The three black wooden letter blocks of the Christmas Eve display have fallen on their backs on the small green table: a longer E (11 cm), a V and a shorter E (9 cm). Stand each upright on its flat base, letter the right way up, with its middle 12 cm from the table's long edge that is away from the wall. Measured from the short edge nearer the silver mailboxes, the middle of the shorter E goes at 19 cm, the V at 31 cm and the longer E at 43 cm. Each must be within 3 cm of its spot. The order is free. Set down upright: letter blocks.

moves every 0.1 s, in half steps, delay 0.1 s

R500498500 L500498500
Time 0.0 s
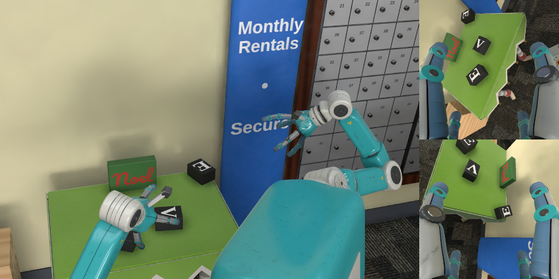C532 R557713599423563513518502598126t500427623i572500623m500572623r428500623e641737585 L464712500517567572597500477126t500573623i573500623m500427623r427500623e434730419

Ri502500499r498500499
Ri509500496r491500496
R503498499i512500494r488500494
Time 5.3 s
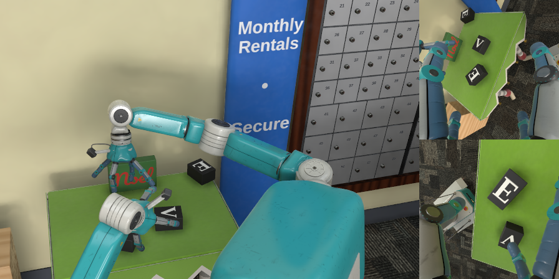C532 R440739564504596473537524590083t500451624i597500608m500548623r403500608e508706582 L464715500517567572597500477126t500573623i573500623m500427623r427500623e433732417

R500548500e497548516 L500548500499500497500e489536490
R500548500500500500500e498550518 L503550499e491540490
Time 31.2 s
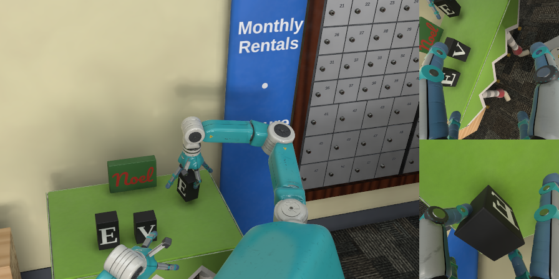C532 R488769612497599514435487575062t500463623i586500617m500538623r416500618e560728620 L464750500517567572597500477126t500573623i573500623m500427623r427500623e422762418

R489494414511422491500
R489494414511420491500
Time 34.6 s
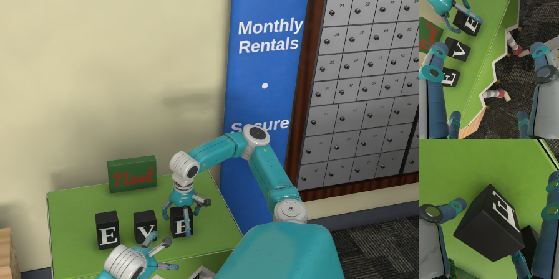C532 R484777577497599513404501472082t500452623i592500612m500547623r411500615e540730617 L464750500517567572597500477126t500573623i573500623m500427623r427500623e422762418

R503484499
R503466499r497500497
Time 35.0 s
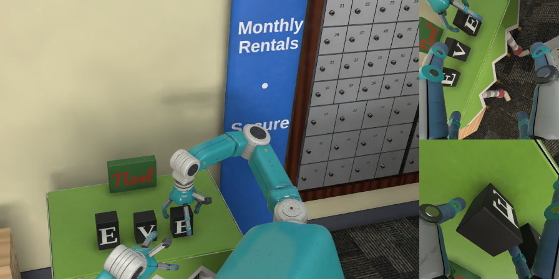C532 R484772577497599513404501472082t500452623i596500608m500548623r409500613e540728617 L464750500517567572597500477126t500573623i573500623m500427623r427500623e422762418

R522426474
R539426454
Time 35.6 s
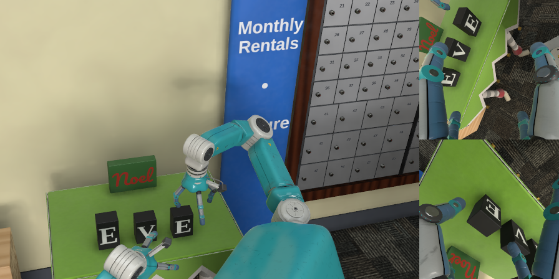C532 R497751562497599513404500472083t500452623i596500609m500548623r408500612e540715612 L464750500517567572597500477126t500573623i573500623m500427623r427500623e422762418

R535474466r497500497
R517486481r497500497
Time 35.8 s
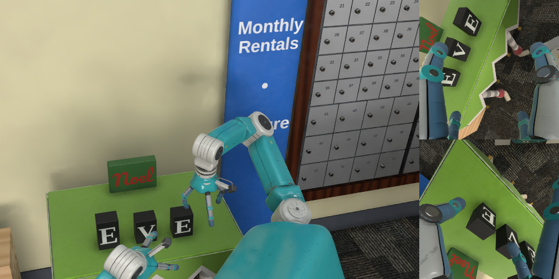C532 R502748557497599513404500473083t500452623i596500609m500548623r407500611e540712610 L465750500517567572597500477126t500573623i573500623m500427623r427500623e422762418

hold
hold
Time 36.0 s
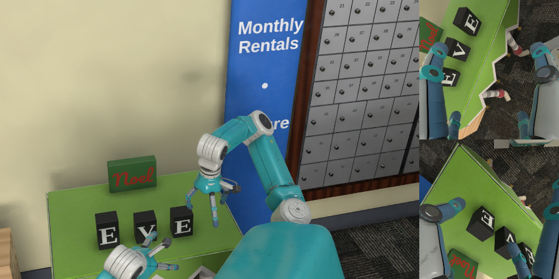C532 R503747556497599513404500473083t500452623i596500609m500548623r407500612e540712610 L464750500517567572597500477126t500573623i573500623m500427623r427500623e422762418

R502498501
hold
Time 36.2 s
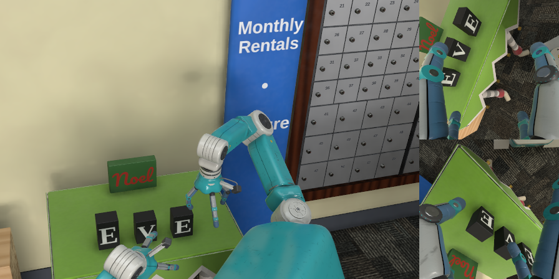C532 R503747556497599512404501473083t500452623i596500609m500548623r407500611e540712610 L464750500517567572597500477126t500573623i573500623m500427623r427500623e422762418

hold
hold
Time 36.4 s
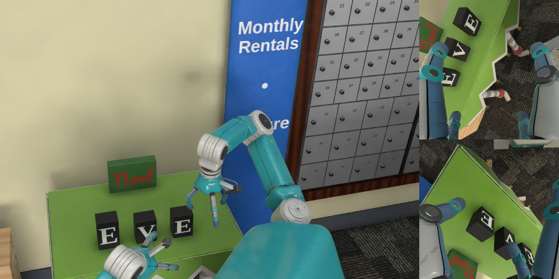C532 R503747556497599512404501473083t500452623i596500609m500548623r407500611e540712610 L464750500517567572597500477126t500573623i573500623m500427623r427500623e422762418

hold
hold
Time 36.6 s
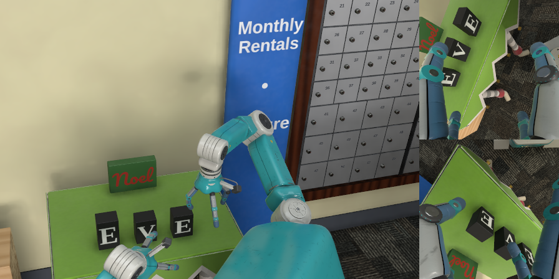C532 R503747556497599512404501473083t500452623i596500609m500548623r407500611e540712610 L464750500517567572597500477126t500573623i573500623m500427623r427500623e422762418

hold
hold
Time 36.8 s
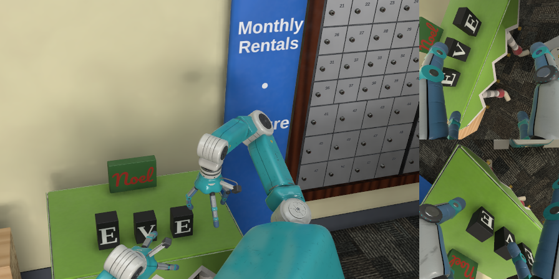C532 R503747556497599512404501473083t500452623i596500609m500548623r407500611e540712610 L464750500517567572597500477126t500573623i573500623m500427623r427500623e422762418

hold
hold
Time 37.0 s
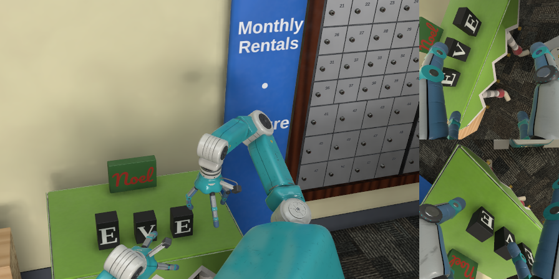C532 R503747556497599512404501473083t500452623i596500609m500548623r407500611e540712610 L464750500517567572597500477126t500573623i573500623m500427623r427500623e422762418

hold
hold
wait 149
done
